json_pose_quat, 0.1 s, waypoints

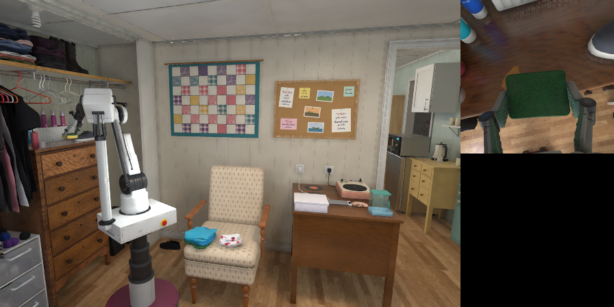R 826 82 1328, 53 25 -81, 40 -92 -2, 85. Base. Camera -1501 809 1528, 65 -74 -17, -75 -66 0
{"arm": {"position": [0.826, 0.082, 1.328], "rotation": [0.073, -0.932, -0.190, -0.301], "gripper": 0.085}, "base": [0.000, 0.000, 0.000]}

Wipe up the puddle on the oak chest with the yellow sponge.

{"arm": {"position": [0.884, 0.062, 1.286], "rotation": [0.042, -0.953, -0.158, -0.256], "gripper": 0.084}}
